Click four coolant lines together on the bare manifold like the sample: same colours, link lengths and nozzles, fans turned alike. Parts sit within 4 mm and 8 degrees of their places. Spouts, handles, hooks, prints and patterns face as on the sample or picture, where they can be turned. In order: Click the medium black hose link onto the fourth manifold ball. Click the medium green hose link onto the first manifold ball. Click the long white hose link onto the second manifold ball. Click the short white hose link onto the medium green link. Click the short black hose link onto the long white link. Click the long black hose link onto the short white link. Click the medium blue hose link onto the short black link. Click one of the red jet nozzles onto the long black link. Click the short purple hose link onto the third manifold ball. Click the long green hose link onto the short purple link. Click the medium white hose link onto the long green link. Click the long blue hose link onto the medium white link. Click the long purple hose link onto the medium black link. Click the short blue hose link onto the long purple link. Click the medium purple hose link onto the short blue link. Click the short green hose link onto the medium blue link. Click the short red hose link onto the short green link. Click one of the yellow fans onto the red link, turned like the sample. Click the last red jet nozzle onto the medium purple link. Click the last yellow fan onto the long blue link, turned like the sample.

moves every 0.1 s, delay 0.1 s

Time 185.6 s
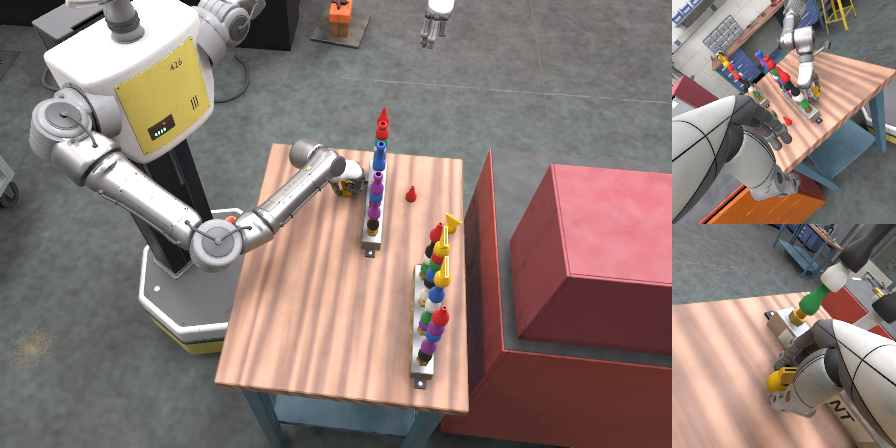C556 R504792475500600501594500533026t515529635i526571636m506572635r489544571e432734393 L561723552500600500529500596042t514479634i526420635m506420635r489457571e489662597

R498499499t501512497i499496499m500496499r500500497
Rt501515496i499493498m500494498
Rt501514497m500494498r500500497
R499497500t501513497i499492498m500493498r500500497
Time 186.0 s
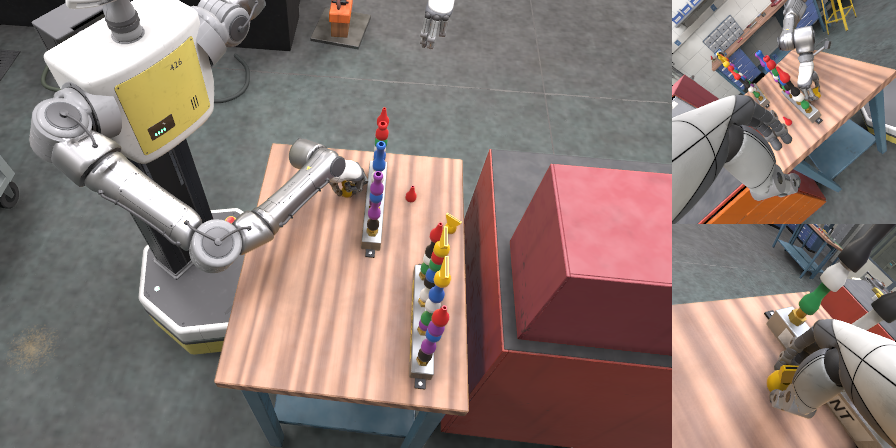C556 R504792474500600501594500533025t515532634i526572635m507572635r489544568e431734393 L561723552500600500529500596042t514479634i526420635m506420635r489457571e489662597

R499488500500503500500t501513497r500500497
R499476500500507500500t501513496r500500497
R499464500499511500500t501513496r500501497
R498455500499514500500t501513496r500501497e511483505
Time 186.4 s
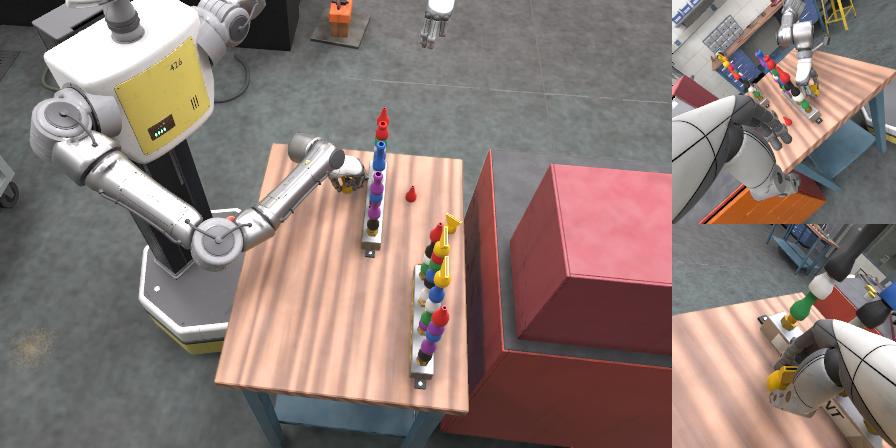C556 R504786474500600501596500526024t515531634i526571635m507572635r489544565e433732393 L561723552500600500529500596042t514479634i526420635m506420635r489457571e489662597

R498449501500516500500t501513496r500501497
R498446501500516500500t501513496
R499445501499516500500t501513496r500501498e520457508
R499445501499517500500t501513497e520454510
